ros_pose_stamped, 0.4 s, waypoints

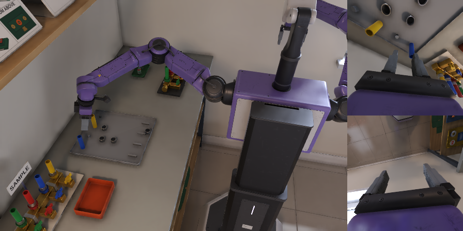R 544 -59 291, 0 0 -100, 0 100 0, 94. L -105 783 126, -11 21 -97, -89 -45 0, 39. Base. Camera -910 156 1046, 71 19 -68, 26 -97 -1
right_pose: {position: {x: 0.5440, y: -0.0591, z: 0.2912}, orientation: {x: -0.001, y: -1.000, z: 0.000, w: 0.000}}
right_gripper: {position: 0.0940}
left_pose: {position: {x: -0.1046, y: 0.7830, z: 0.1255}, orientation: {x: -0.847, y: 0.518, z: 0.102, w: 0.064}}
left_gripper: {position: 0.0388}
base: {forward: 0.0000, left: 0.0000, turn_left: 0.000}

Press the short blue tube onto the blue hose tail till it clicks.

right_pose: {position: {x: 0.5441, y: -0.0592, z: 0.2911}, orientation: {x: -0.001, y: -1.000, z: 0.000, w: 0.000}}
left_pose: {position: {x: -0.1469, y: 0.8026, z: 0.1022}, orientation: {x: -0.867, y: 0.479, z: 0.118, w: 0.068}}
base: {forward: 0.0001, left: 0.0000, turn_left: 0.000}
